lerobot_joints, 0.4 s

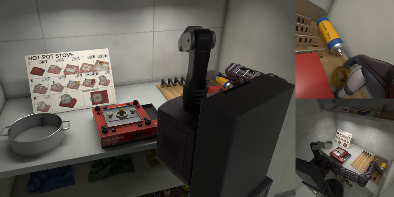R joints 92 101 -97 87 54 -74 77, 310 -659 24, 0 0 -100, 11 -99 0, 72, tips 13 -3 105, 20 81 105, 5 82 105, -9 34 55, -18 33 50. Torso joints 539. Base. Camera -339 466 643, 69 -55 -47, -62 -79 1
{"j1.pos": 92.0, "j2.pos": 100.5, "j3.pos": -96.9, "j4.pos": 86.7, "j5.pos": 53.6, "j6.pos": -74.2, "j7.pos": 76.8, "grip.pos": 89, "thumb_x.pos": 12.7, "thumb_y.pos": -2.9, "thumb_z.pos": 104.5, "index_x.pos": 19.9, "index_y.pos": 81.2, "index_z.pos": 105.5, "middle_x.pos": 5.0, "middle_y.pos": 81.6, "middle_z.pos": 105.4, "ring_x.pos": -8.7, "ring_y.pos": 34.0, "ring_z.pos": 55.3, "little_x.pos": -18.1, "little_y.pos": 32.8, "little_z.pos": 50.2, "t1.pos": 539.2, "forward.pos": 0.0, "left.pos": 0.0, "turn_left.pos": 0.0}

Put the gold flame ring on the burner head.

{"j1.pos": 92.1, "j2.pos": 100.5, "j3.pos": -96.9, "j4.pos": 86.7, "j5.pos": 53.6, "j6.pos": -74.2, "j7.pos": 76.8, "grip.pos": 66, "thumb_x.pos": 12.7, "thumb_y.pos": 9.1, "thumb_z.pos": 104.5, "index_x.pos": 19.9, "index_y.pos": 72.1, "index_z.pos": 105.6, "middle_x.pos": 4.9, "middle_y.pos": 71.2, "middle_z.pos": 104.6, "ring_x.pos": -8.7, "ring_y.pos": 34.0, "ring_z.pos": 55.3, "little_x.pos": -18.0, "little_y.pos": 32.9, "little_z.pos": 50.5, "t1.pos": 539.2, "forward.pos": 0.0, "left.pos": -0.1, "turn_left.pos": 0.0}
